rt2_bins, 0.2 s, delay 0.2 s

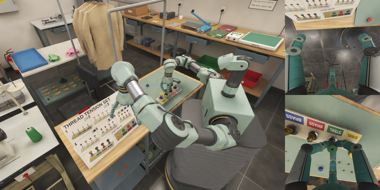R 357 -286 890, 0 0 -100, 70 71 1, 21, tips 0 -18 146, 17 8 146, -15 11 146. L 503 214 1125, 0 0 -100, -9 -100 0, 142, tips 0 82 147, 71 -41 147, -71 -41 147. Base. Camera 306 666 1664, 20 -73 -66, -97 -24 -3

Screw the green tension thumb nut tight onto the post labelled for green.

0 128 128 128 128 128 128 246 128 126 129 134 128 131 125 132 131 128 128 128 128 128 128 0 128 128 128 128 128 128 128 128 128 128 128 128
